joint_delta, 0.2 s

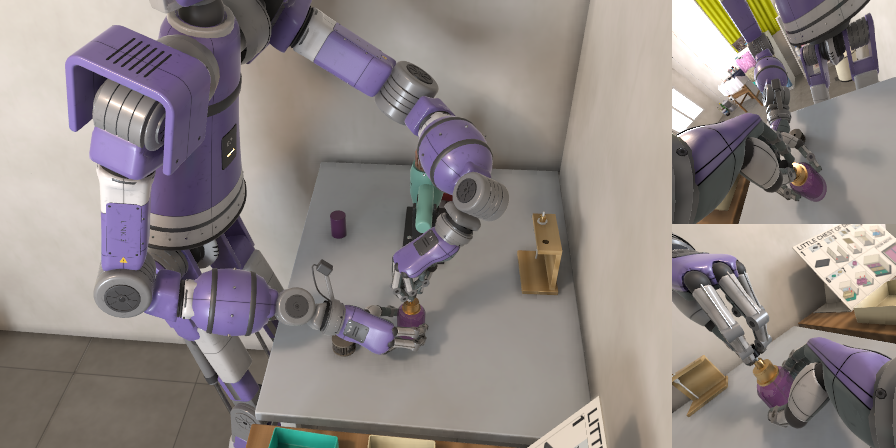R joints -2 14 -27 96 -42 -11 122, 389 -26 44, 44 77 -47, 87 -50 0, 45, tips 15 17 124, 24 77 125, 6 77 125, -10 43 56. L joints 70 14 -73 69 95 -86 -92, 395 -21 124, -2 -1 -100, 76 65 -2, 5, tips 18 -36 124, 25 -56 125, 5 -57 124, -10 -43 56. Torso joints 510. Base. Camera 676 -915 1075, -33 69 -65, 92 39 -5

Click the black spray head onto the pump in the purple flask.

R501501499501501499500485t502530492i499485497m500486496r500500500 L536412459374495382280495t500477491i497511496m500510496r500500500 B500500500
